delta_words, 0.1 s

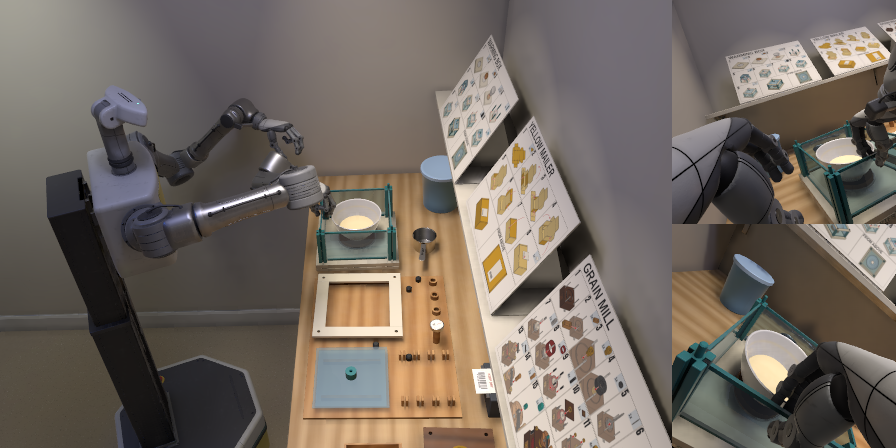R -125 1289 1658, 12 99 -4, 99 -12 -9, 14, tips 16 35 134, 26 66 136, 7 66 135, -11 43 71. L -231 1197 1881, 37 83 -42, -89 44 9, 40, tips 14 -23 134, 26 -79 135, 7 -79 135, -11 -43 71. Base. Camera 1432, -4 63 78, 100 6 0

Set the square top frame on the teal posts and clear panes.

R right 1 up 24 near 1 ccw 1 open 3t499497500i500503500m500504500r500500500 L right 0 open 1t500499500m500500500r500500500
